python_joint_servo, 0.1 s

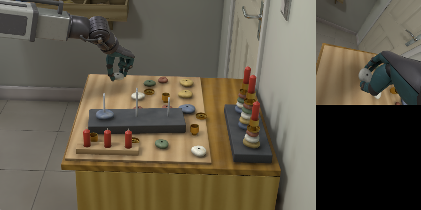R joints -11 78 79 26 -49 -46, 651 197 872, -1 0 -100, 71 71 0, 36, tips 15 19 122, 24 70 123, 6 69 122, -8 29 65, -17 31 57. Torso joints 692. Base. Camera 572 -1483 1667, 12 87 -48, 99 -12 3
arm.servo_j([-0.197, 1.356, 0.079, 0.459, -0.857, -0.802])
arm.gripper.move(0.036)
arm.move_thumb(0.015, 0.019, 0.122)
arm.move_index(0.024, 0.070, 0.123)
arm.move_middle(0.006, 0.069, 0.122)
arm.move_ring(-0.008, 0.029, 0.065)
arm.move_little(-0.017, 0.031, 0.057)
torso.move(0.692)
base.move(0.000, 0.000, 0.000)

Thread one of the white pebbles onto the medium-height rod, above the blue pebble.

arm.servo_j([-0.112, 1.382, 0.058, 0.488, -0.920, -0.879])
arm.gripper.move(0.021)
arm.move_thumb(0.017, 0.037, 0.118)
arm.move_index(0.023, 0.060, 0.121)
arm.move_middle(0.006, 0.061, 0.120)
arm.move_ring(-0.008, 0.029, 0.063)
arm.move_little(-0.016, 0.031, 0.058)
